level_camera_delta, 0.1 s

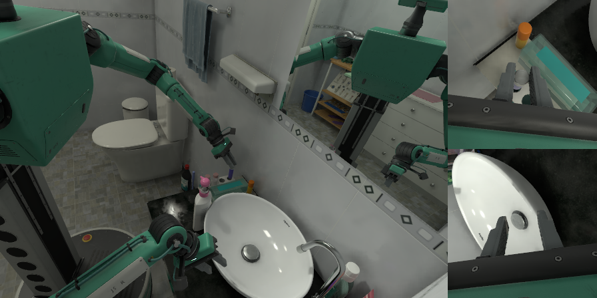R 61 668 342, 62 78 7, -77 62 -14, 40. L 134 718 851, 63 72 -30, -41 -2 -91, 20. Base. Camera 852, 8 60 80, 99 -13 0

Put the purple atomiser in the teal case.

R500500500 L497505502500500500496 B500500500
